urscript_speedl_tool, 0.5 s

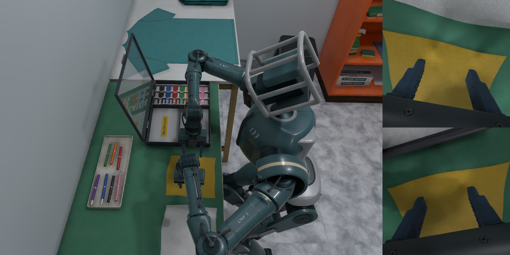R 6 1102 826, -2 99 -17, 100 1 -6, 60. L -5 1099 667, 1 98 17, -100 0 8, 60. Base. Camera 1148, 0 75 66, 100 0 0

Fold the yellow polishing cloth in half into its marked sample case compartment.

speedl(in_tool([0.007, 0.003, 0.050, 0.00, 0.00, 0.00]), a=5) # right
rq_move(115) # right
speedl(in_tool([0.013, -0.003, 0.057, 0.00, 0.00, 0.00]), a=5) # left
rq_move(115) # left
set_base([0.000, 0.000, 0.000])
